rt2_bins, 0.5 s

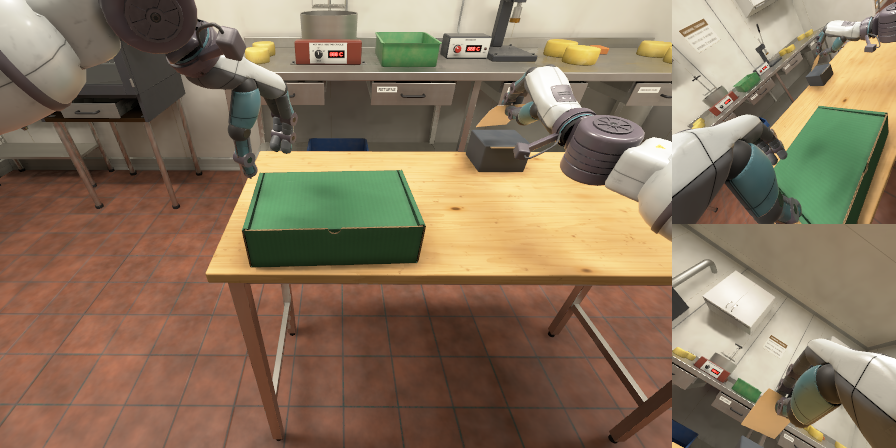R 979 -381 189, 87 1 -50, 50 0 87, 0, tips 21 49 152, 30 64 155, 6 67 154. L 753 111 184, 5 -2 -100, -89 45 -5, 66, tips 21 -14 153, 30 -100 154, 6 -101 154. Base. Head 0 37. Camera 261 0 413, 80 0 -60, 0 -100 0

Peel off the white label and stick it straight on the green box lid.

0 90 178 136 128 128 130 255 128 128 128 128 128 128 128 128 128 153 138 128 130 131 77 147 128 123 128 128 134 128 128 134 128 128 128 128 128 128
